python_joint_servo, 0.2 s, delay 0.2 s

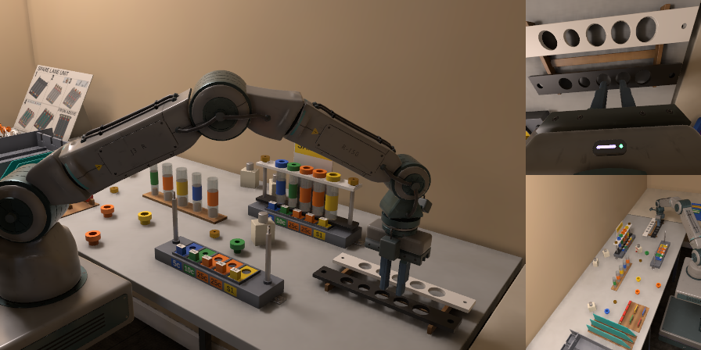R joints 54 57 7 62 -6 62 -45, 485 -510 54, 0 0 -100, -4 -100 0, 22. Torso joints 541. Base. Camera -361 -819 582, 76 56 -33, 60 -80 2
arm.servo_j([0.940, 0.988, 0.125, 1.080, -0.111, 1.080, -0.780])
arm.gripper.move(0.022)
torso.move(0.541)
base.move(0.000, 0.000, 0.000)

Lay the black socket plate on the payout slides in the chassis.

arm.servo_j([0.934, 1.024, 0.121, 1.079, -0.113, 1.045, -0.775])
